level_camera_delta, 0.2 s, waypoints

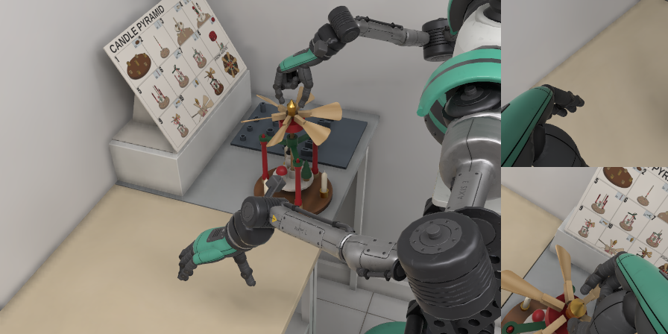R 55 782 1228, -8 99 -15, -92 -1 40, 20, tips 15 23 124, 15 71 126, 7 44 67, -10 41 60, -22 41 54. L -102 848 754, 1 100 0, 94 -1 -35, 96, tips 15 12 123, 21 -106 124, 4 -106 125, -13 -107 122, -28 -104 102. Base. Camera 1075, -3 62 78, 100 6 0

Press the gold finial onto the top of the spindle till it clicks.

R507468495500500500501t500499500i500501500m500500505r500500502l501498503 L500500500
